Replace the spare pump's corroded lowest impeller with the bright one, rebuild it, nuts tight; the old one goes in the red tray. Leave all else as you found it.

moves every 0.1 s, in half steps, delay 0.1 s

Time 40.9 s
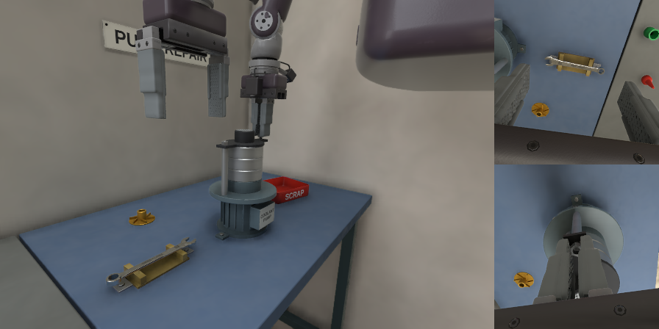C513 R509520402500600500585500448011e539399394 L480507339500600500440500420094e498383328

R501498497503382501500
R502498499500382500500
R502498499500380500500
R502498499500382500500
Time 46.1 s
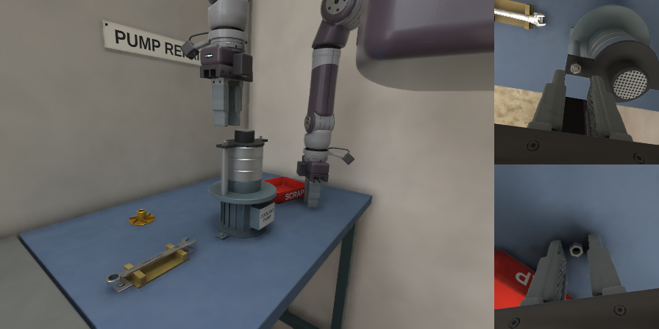C513 R548571424500600500505500400026e555444418 L490512377500600500560500580026e506392352

R502474499 L497504499
R502450496 L494510497500502500500
R501422497 L494524497
R501402497 L497534499
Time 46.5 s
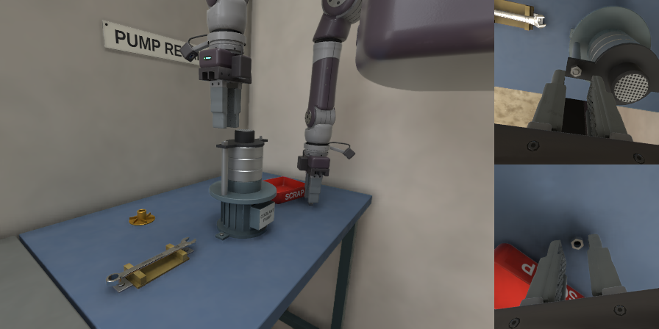C513 R548566424500600500505500400026e555439417 L489513377500600500561500579026e505393352

R502392499 L501532497
R503390498 L502524499
R502388496 L502512499
R501390497
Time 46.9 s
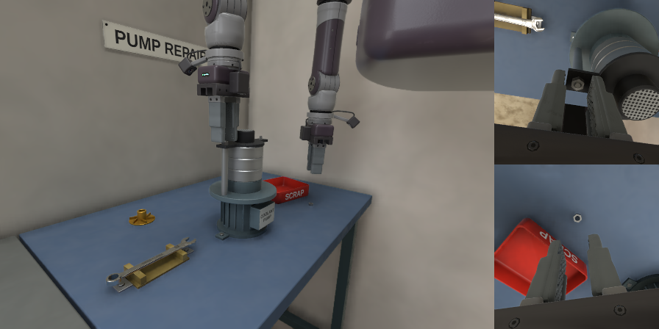C513 R548543424499600501505501400026e556417417 L488520377500600500561500579026e503398356

R502398496
R502406496
R503422498
R503442498
